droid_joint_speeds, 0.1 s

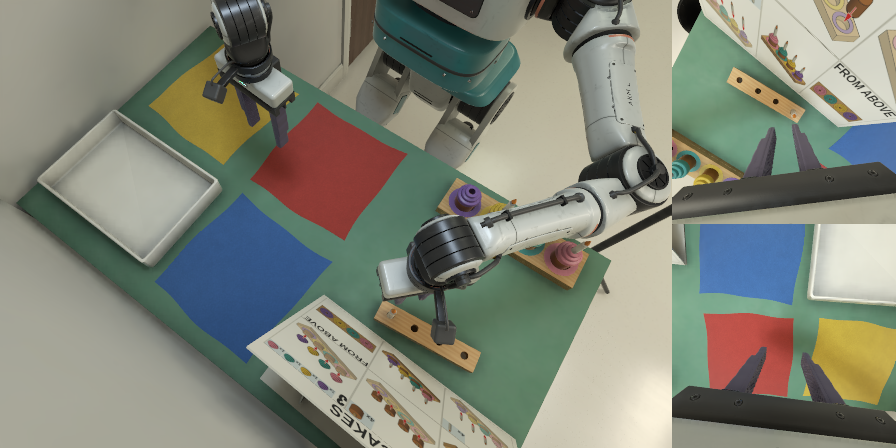R joints 99 27 -89 92 -82 95 -115, 476 -105 915, 0 -1 -100, 0 -100 1, 64. L joints 84 40 -70 73 81 -105 81, 555 294 896, -1 0 -100, 77 -64 -1, 30. Torso joints 280. Base. Camera 749 289 1590, -28 -23 -93, -64 77 0

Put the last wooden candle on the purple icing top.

[0.00, -0.01, 0.00, 0.00, 0.00, 0.00, 0.00, 0.50, -0.15, -0.22, -0.06, -0.42, -0.16, 0.26, -0.21, 0.77, 0.000, 0.000, 0.000, 0.00]
